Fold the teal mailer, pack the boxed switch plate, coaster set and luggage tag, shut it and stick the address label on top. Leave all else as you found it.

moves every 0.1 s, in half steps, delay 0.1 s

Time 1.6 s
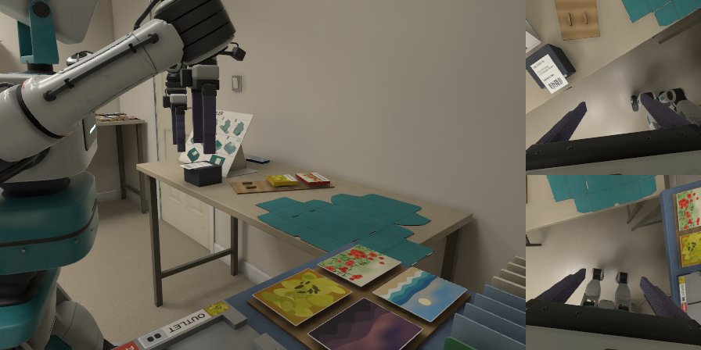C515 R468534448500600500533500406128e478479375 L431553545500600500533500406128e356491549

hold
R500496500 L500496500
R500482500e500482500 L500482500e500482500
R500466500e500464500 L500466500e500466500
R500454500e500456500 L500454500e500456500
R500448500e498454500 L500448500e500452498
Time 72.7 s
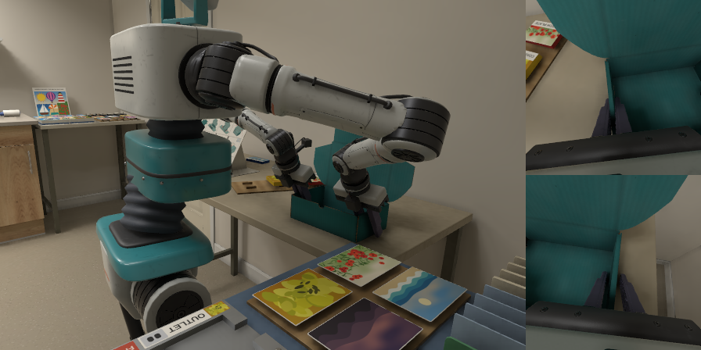C515 R579597482540584537568500427030e560513388 L539595525539584537568500427008e470519559

R493414497484500520500
R492408500489496525500
R487428507498494525470
R479436523502494524500
R465442541504494524500 L500500498
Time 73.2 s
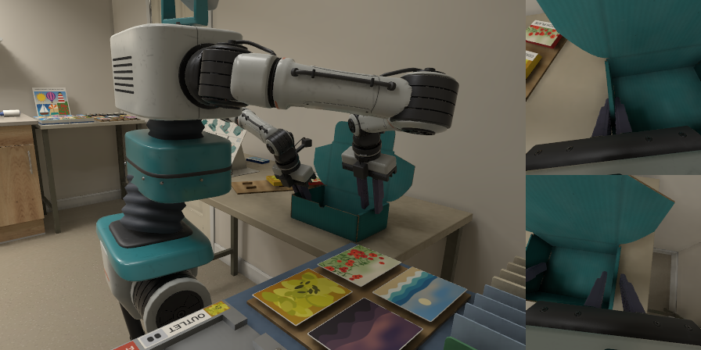C515 R575577484520593532570510429030e562502388 L539595524539584537568500427008e470519559

R450458559504496524500e509486545
R446476566504496524500e508496552
R445488571504494524500e506504560
R447494572506496523500e504506559
R448498574506496523500
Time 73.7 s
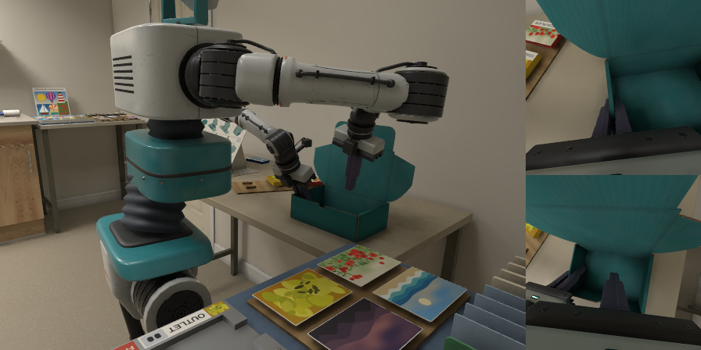C515 R563570500499594535569526432000e563501399 L539595524539584537569500427008e470519559

R450500576506494523500
R452504575504494524500
R452508573504496524500
R454518568506496523500
R460528559505496521500
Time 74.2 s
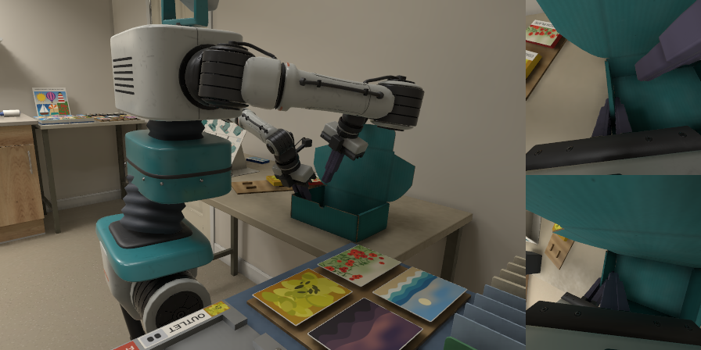C515 R548572522474589538563545437000e561508421 L539595524539584537568500427008e470520559

R474530539503498514500
R485526522
R493518512
R497510505502500500500
hold
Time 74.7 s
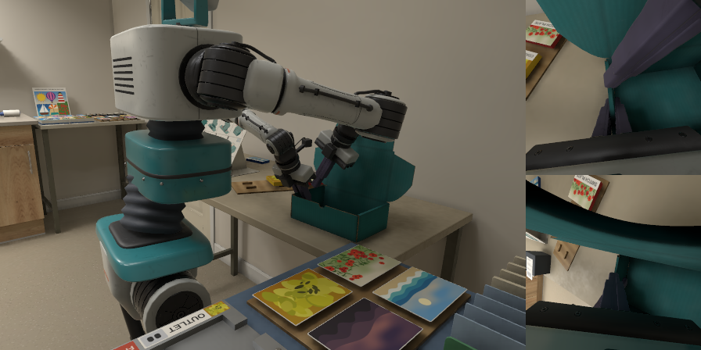C515 R543578528468586539561550439000e558513427 L539595524539584537568500427008e470520559

R500500500
hold
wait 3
L498500499
R500498500
hold
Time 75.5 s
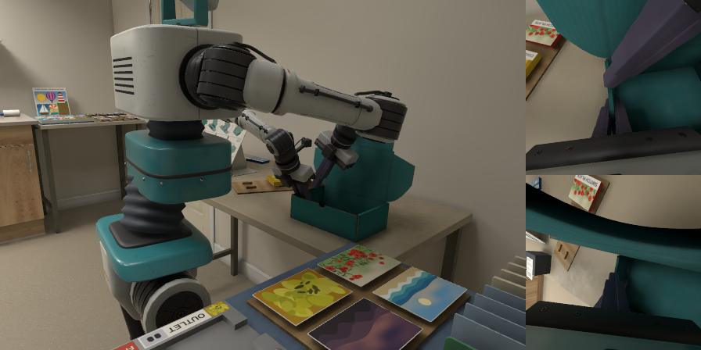C515 R543578528469586540561550439000e558513427 L539595524540584537568500427008e470520559

hold
hold
R502512500e499500504 L500504500500500500505
R504524499e497506505 L502508501
R504526499e497510503 L502514501
R503532497e497514503 L502518501
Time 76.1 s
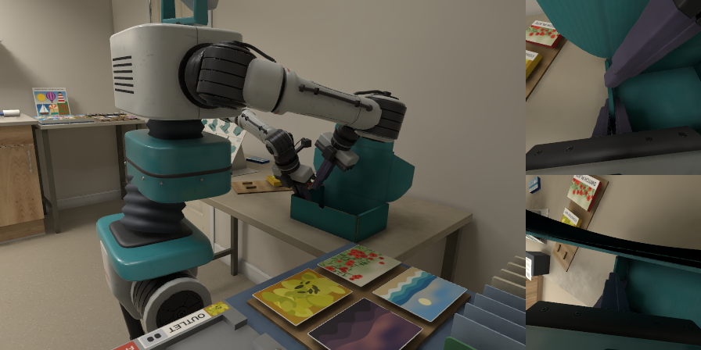C515 R544579528468586540561551439000e558514427 L539595524540584538568500427008e470520558

R505540495e497516503 L502522501
R507548494 L503526503
R505548495 L503524503498500500505
L505518503
L505512503
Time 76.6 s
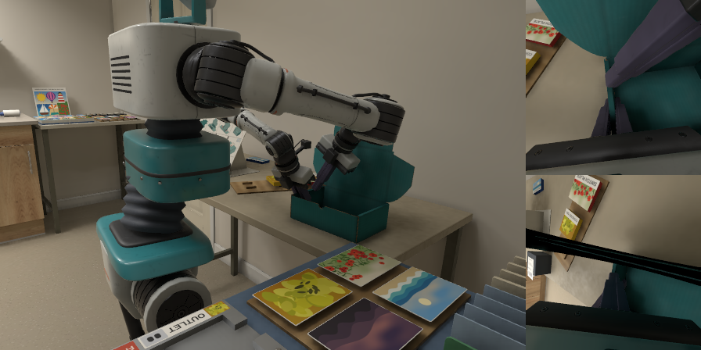C515 R544580528467585542560553440000e558515426 L539596524540584537568499427010e470520559

L505504503
hold
L505502503
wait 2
R503528497 L505502503500500500490
R500514498 L505502503500500500521
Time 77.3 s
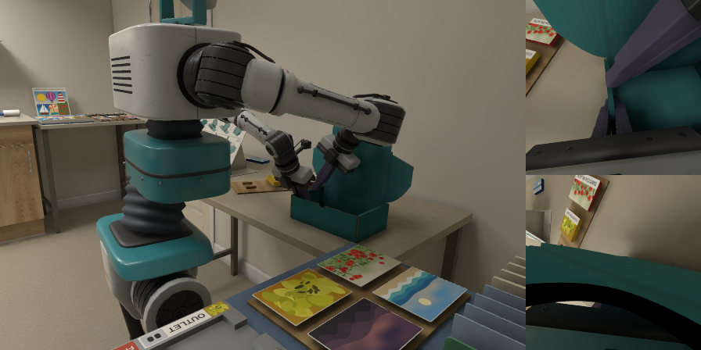C515 R544580528466585542560553440000e558515426 L539596524540584537568500427009e470521559

R498512500
hold
hold
R500512498
hold
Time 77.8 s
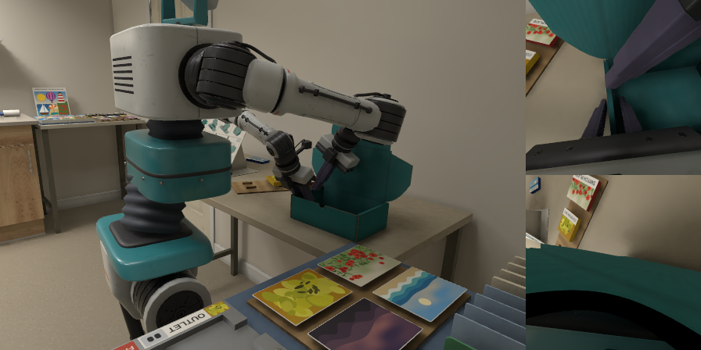C515 R544580528468586540561551439000e558514427 L540597525540584537568499427030e470520559

L498498499
L484474485
L469446472
L461434466e509470504
R498510500 L461436466500500502500
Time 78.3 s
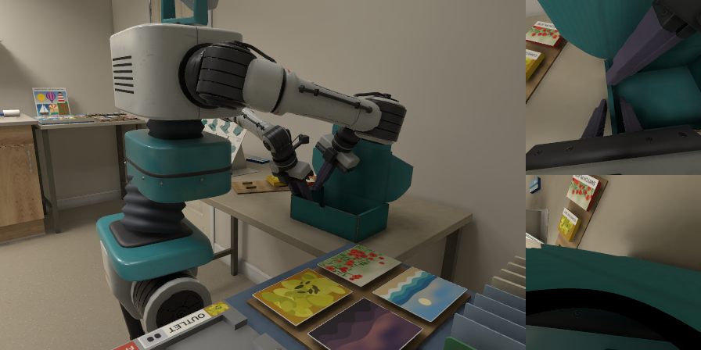C515 R544580528468586540561551439000e558514427 L535589520540584537568499427030e471517559

R498502500 L464440468
R500488498 L468448470
R507464488 L481468482
R517446475
R515456478 L500500500
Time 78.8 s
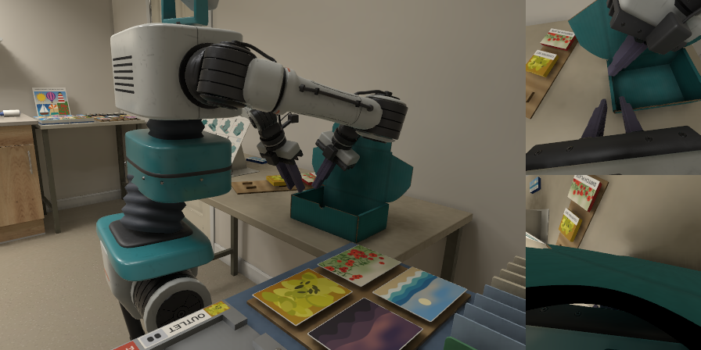C515 R545575526469586540561550439000e559511424 L527576513540584537568500427030e473513558

R509474488
hold
hold
R500500500
hold
R497498497 L498500499
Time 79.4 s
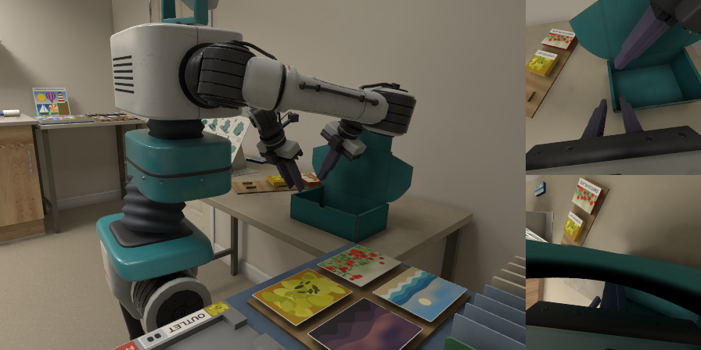C515 R547570524469586540561550439000e560509422 L527576513540584537568500427030e473513558

R486494475e508490473 L482494492
R473488449 L464486488e500492502
R469486423 L450482497e497470513
R474490406 L441482510e491452523
R478494396 L435484520e484450526
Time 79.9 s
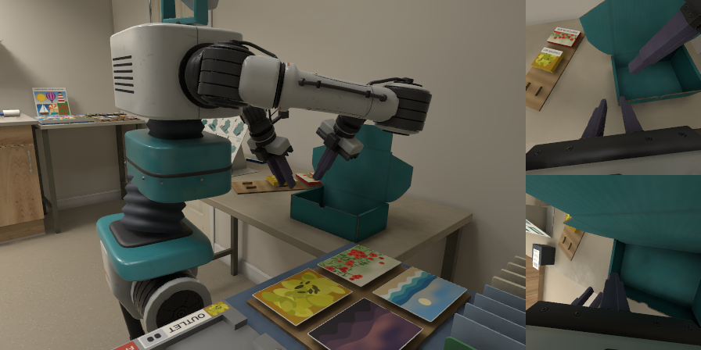C515 R541568511469586540561550439000e562507411 L519573512540584537568500427030e473511559

R478494396496500501500 L436484523499500502500e476452528
R478496396486504493500 L436486525491504514500e453446546
R480496398474508486500 L436486525481508525500e427450556
R480494398469510483500 L436486525476510530500
R481494395469512483500 L436486525476510530500
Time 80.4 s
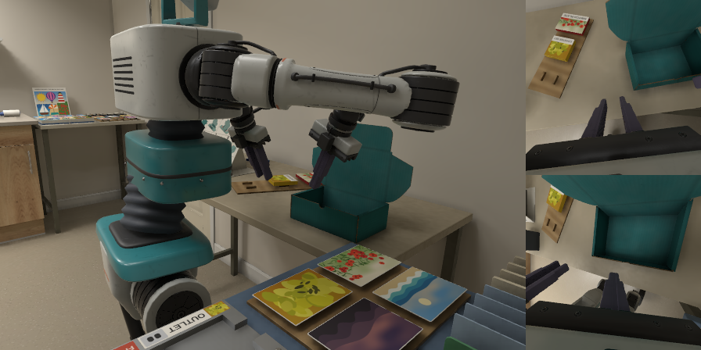C515 R536566483477592531561538431000e562502389 L501568519531591527565500424030e462497570

R481494394469512481500 L438486525476510530500e401498544
R482494399469512481500 L440486524478512530500
R485496421470512485500 L451490520480510529500
R491498445474510486500 L466492514481508525500
R496500466481506490500 L481496508488506517500
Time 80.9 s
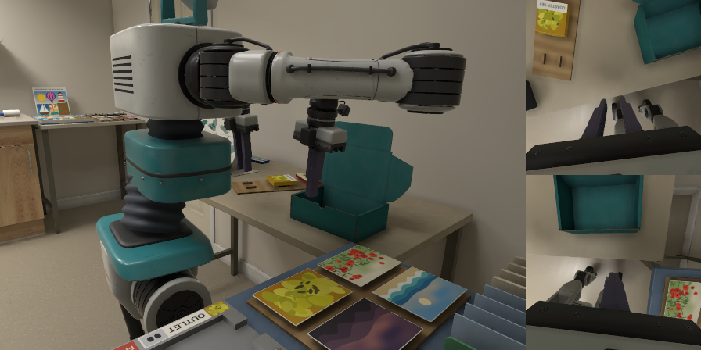C515 R531564457497600505556506417000e561495384 L485565525504600503556500417030e435494581

R498500482488502495500 L491498504494504510500
hold
R500500498 L498500500
L500500500500500500500
L500500500
R500500500
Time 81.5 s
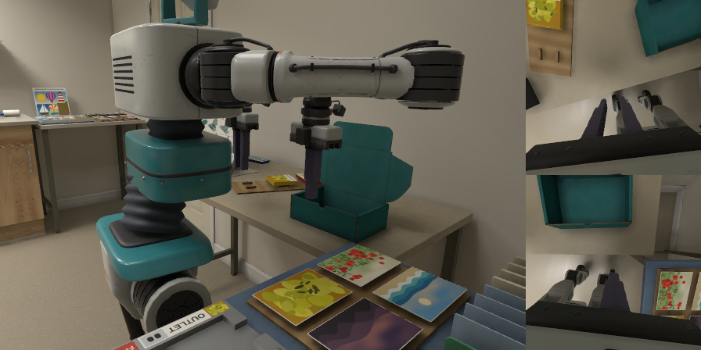C515 R530564455500600500555500417000e562494386 L484564526500600500555500416030e433494581

B500500496
B501500488
B502500479
R502500500500502500500 B503500471
B504500464
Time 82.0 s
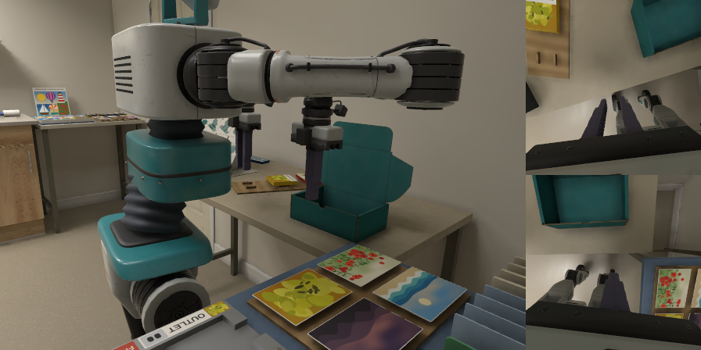C515 R531564451500600500551500414000e558494380 L488564524500600500551500414030e442494582

R500500498 L502500500 B505500456
B506500449
B507499443
B508499437
B508500432
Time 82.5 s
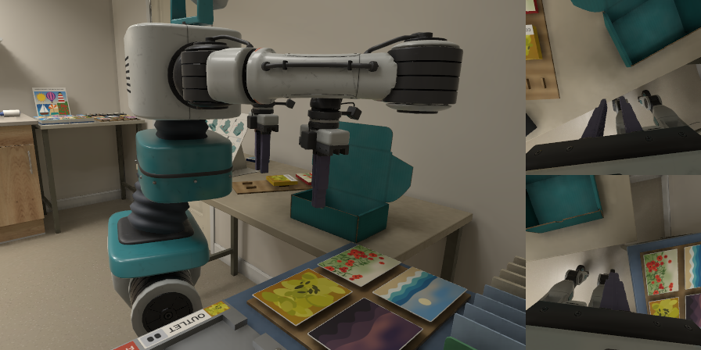C515 R533564436500600500534500406000e546494359 L504564515500600500534500406030e472494581

B508500427
B509499424
L500500498 B509499421
B509499419
B509499418
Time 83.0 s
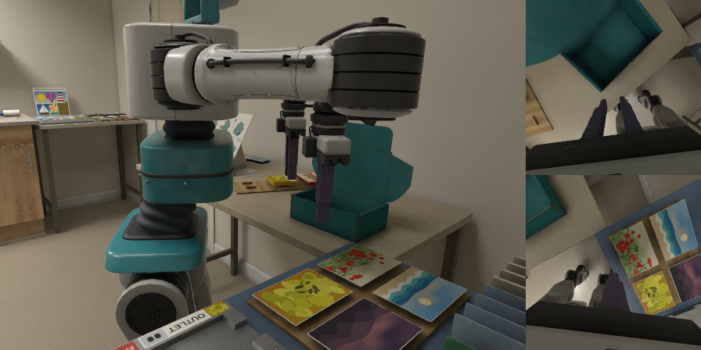C515 R530564412500600500505500400000e520494335 L525564497500600500506500400030e514494569

L500500500 B509500419
B509500419
R500500500 B509499420
B509499423
B509499427
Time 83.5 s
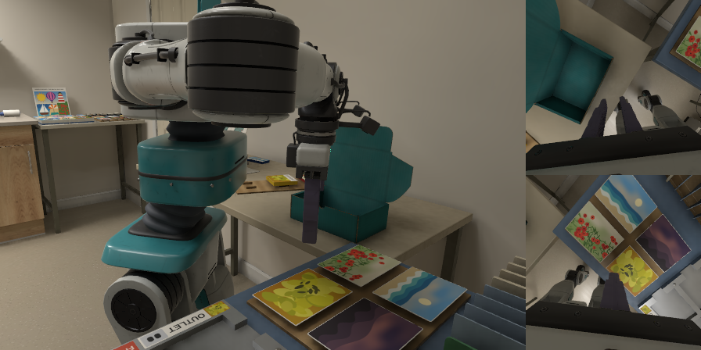C515 R520564389500600500475500403000e487494319 L541564471500600500475500403030e552494543

B508500431
B508500435
B507500441
B506499448
L500500502 B505500454
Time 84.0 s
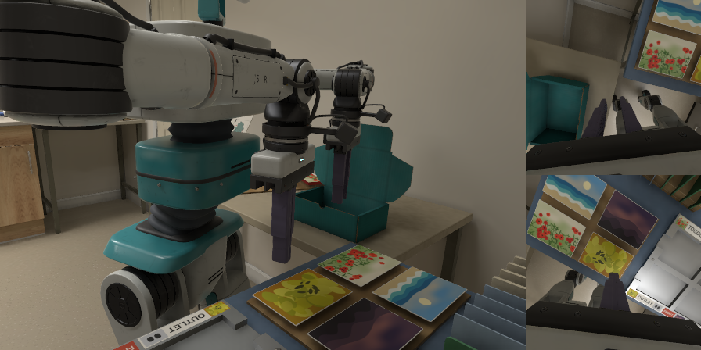C515 R507564374500600500452500412000e459494314 L548564448500600500452500412030e575494517

B504500461
B504500469
B503500478
R502500500 B502500486
R502500501 L500500502 B500500493
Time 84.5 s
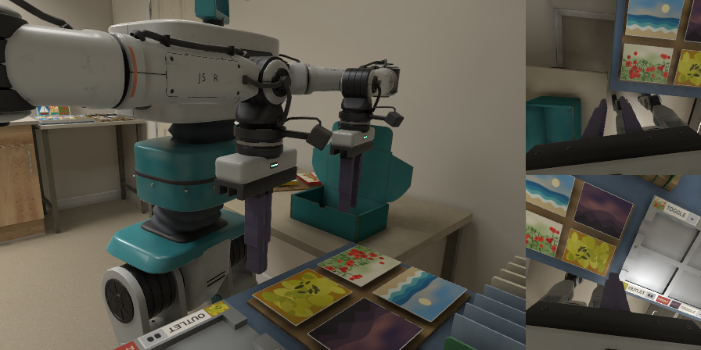C515 R499564367500600500441500419000e446494314 L549564436500600500442500419030e583494503

B494500493
B483500483
L496498501 B471501468
R494498501 B459502455
B450502445
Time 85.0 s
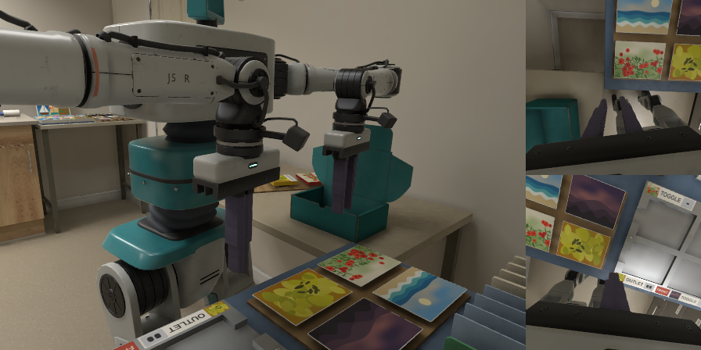C515 R487564370500600500436500423000e425494323 L541564435500600500436500423030e578494499

L498500500 B443503437
B438504432
R498500500 L500500500 B436504430
B438504431
R500500500 B441504435
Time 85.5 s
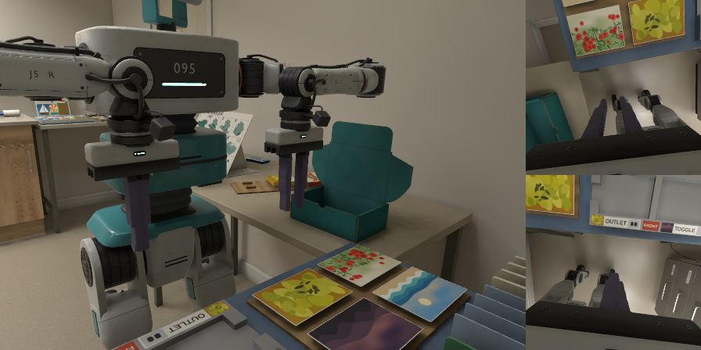C515 R447564386500600500420500440000e381494350 L514564438500600500421500439030e567495492

B447503441
B455502450
B466502462
R503500497 B478501475
B490500489
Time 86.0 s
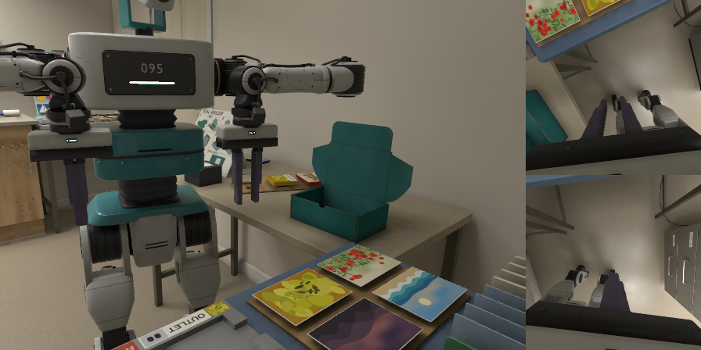C515 R413564410500600500409500458000e340494390 L490564446500600500409500458030e553494487

R503502497 L502502500 B493500504
L502500500 B484500519
B469499534
R499496506498498500500 B455498547
L499498504 B446497557
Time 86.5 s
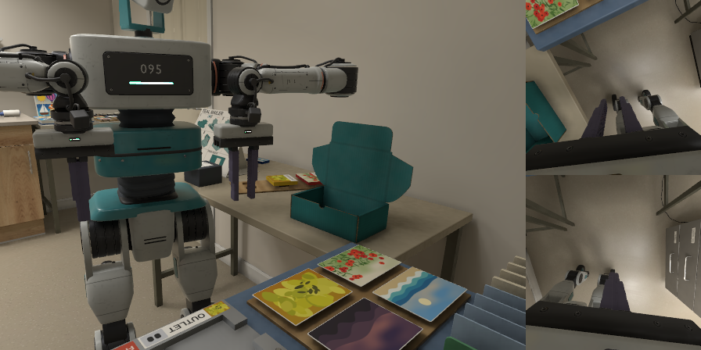C515 R415564419500600501412500453000e345494395 L489564459500600500412500452030e547494510

L500500502 B441496563
R500500502 B440496565
B442497562
R500500500 B449498555
B458498545
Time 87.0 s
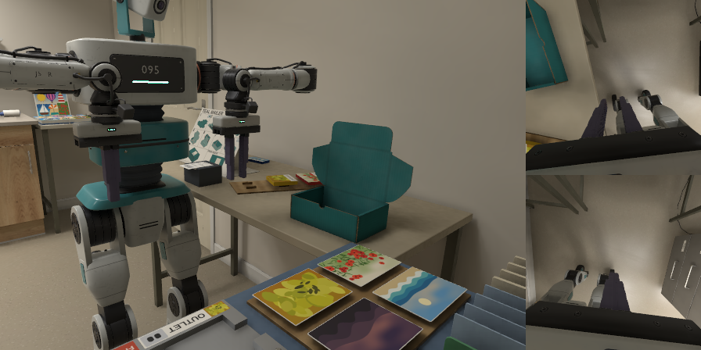C515 R417564445500600500425500434000e354494405 L481564500500600500424500435030e530495558

R501502496 B470498533
B484499518
hold
R501502498 L501502496
hold
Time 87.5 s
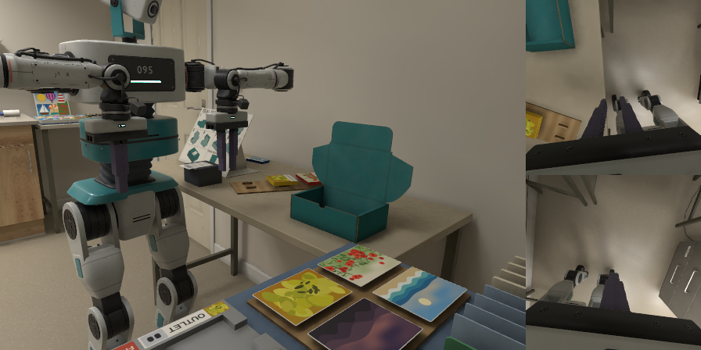C515 R416564457500600499432500427000e357494411 L474564519500600499432500427030e516495582

hold
hold
hold
hold
L520502522500504500540
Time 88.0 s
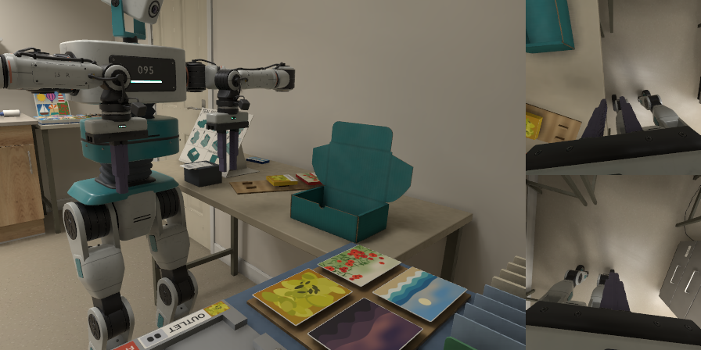C515 R416564457500600500432500427000e357494410 L474564518500600500431500427030e517495580

L539502544500510500540
L554504563500512500540
L565504573500510500540
L568504578500510500540
L568504578502512500540
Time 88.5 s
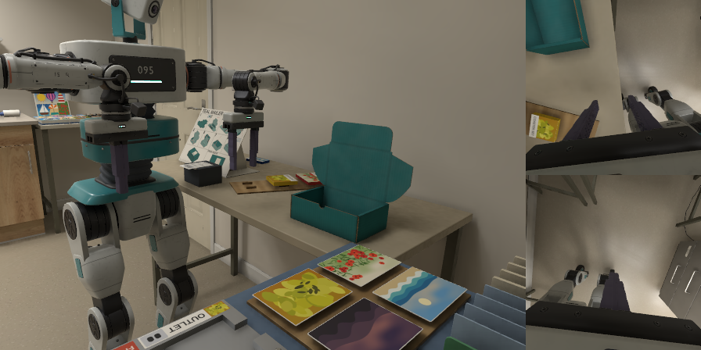C515 R416564457500600500432500427000e357494411 L489565535499600499425499434070e510496608

L567504577502512500540
L567506577501512498528
L568506578501512498500
L568504578502512500500
L569504576500510500500
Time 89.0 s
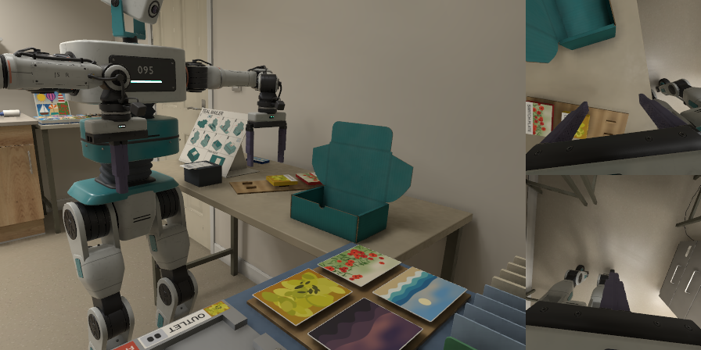C515 R416564457500600500432500427000e357494410 L507567557499600500418499443119e494495631

L567504577500510498500
L567504577501512498500e461502534
L567504577502512500500e467506526
Re500502498 L566506579502512500500e472504521
L566506579501512498500e476498518
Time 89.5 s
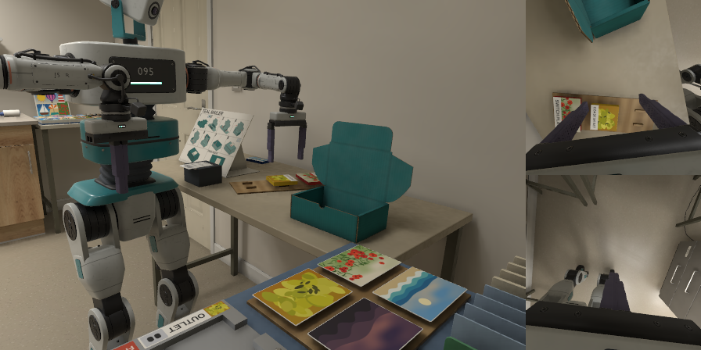C515 R416564457500600500432500427000e357495411 L526568578499600500412499452119e484496640

L566504579501512498500e483498514
L566506579501510498500e492500508
L568506578500510498500e497500503
L566508579500512500500e503500497
L563518574502512500500e511500493
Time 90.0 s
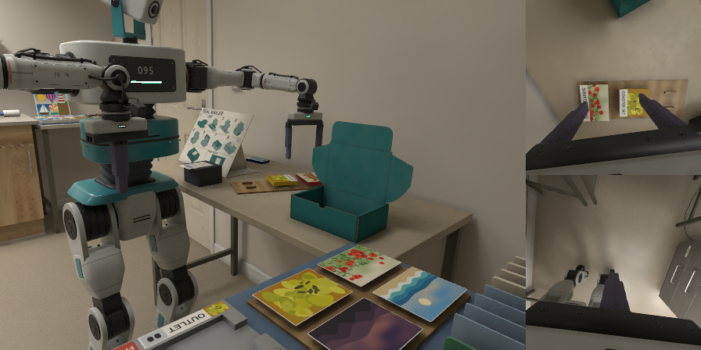C515 R416564457500600500432500427000e357494411 L544570600499600499408499461119e482495641

L556528565501512498500e515500492
L537536543501510498500e512500491
L517536519501508498500e511500493
L505528505501506498500e507500496
L502514501e502500500
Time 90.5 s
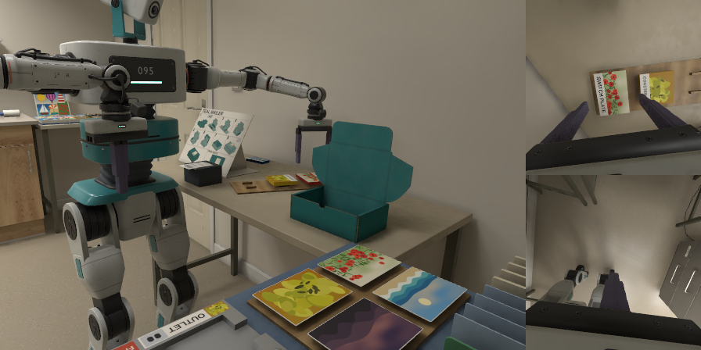C515 R416564457500600500432500427000e357495411 L552578610500600500405500469119e485495639

L500506500500502500500e502500500
Le502500500
hold
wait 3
L501500498
hold
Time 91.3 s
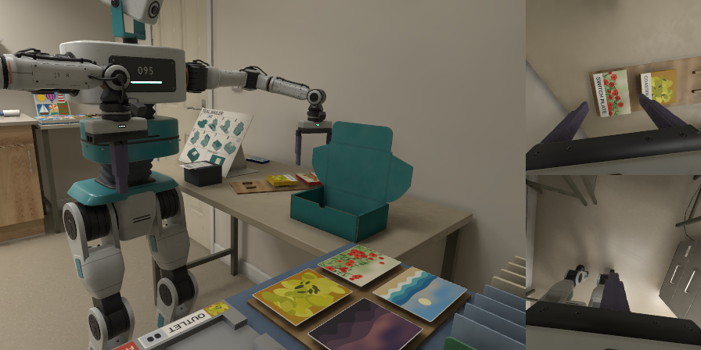C515 R416564457500600500432500427000e357495411 L552579610500600500405500470119e485495639

L501500498
hold
hold
L500524500500500500496
L501548498
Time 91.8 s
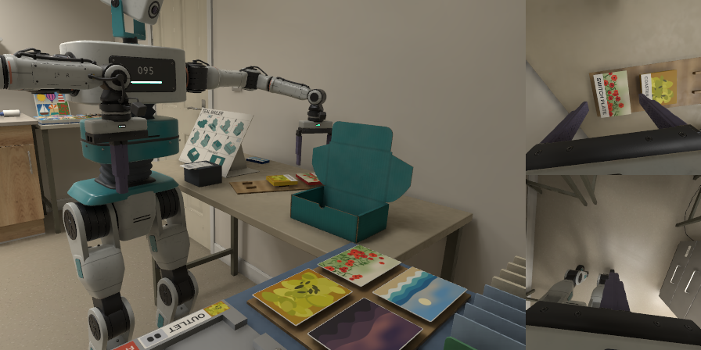C515 R416564457500600500432500427000e357495411 L553580609500600500405500470119e486495638

L501560498
L501558498
L501546498500502500496
L500532502
L500516500
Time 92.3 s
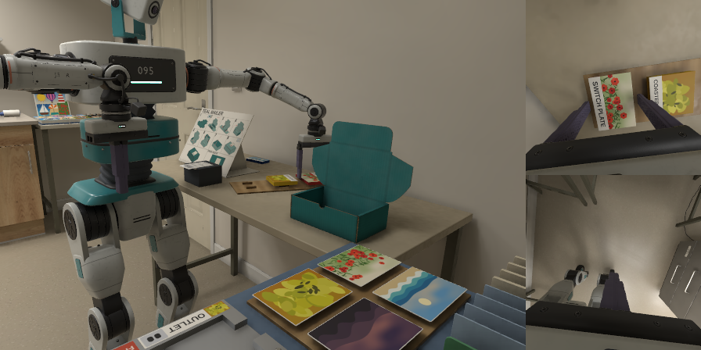C515 R416564457500600500432500427000e357494411 L553594609499600500404499471111e490496635

hold
L500500500
L500500500500500498496
hold
L500500502500500500496
